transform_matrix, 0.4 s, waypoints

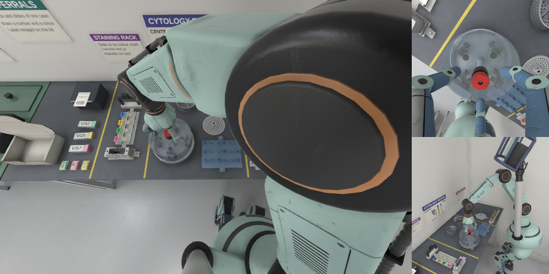R 236 437 153, 0 0 -100, 48 -88 0, 74, tips 0 -45 147, 39 23 146, -39 23 147. Base. Head 17 66. Camera 31 227 671, 39 12 -91, 28 -96 0
matrix: 0.878 0.479 -0.002 0.236 0.479 -0.878 0.001 0.437 -0.001 -0.002 -1.000 0.153; gripper: 0.074; thumb: 0.000 -0.045 0.147; index: 0.039 0.023 0.146; middle: -0.039 0.023 0.147
base: 0.000 0.000 0.000
head: 0.288 1.151

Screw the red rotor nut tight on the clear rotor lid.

matrix: 0.908 0.416 0.045 0.265 0.413 -0.909 0.058 0.416 0.065 -0.034 -0.997 0.203; gripper: 0.075; thumb: 0.000 -0.046 0.147; middle: -0.039 0.024 0.147
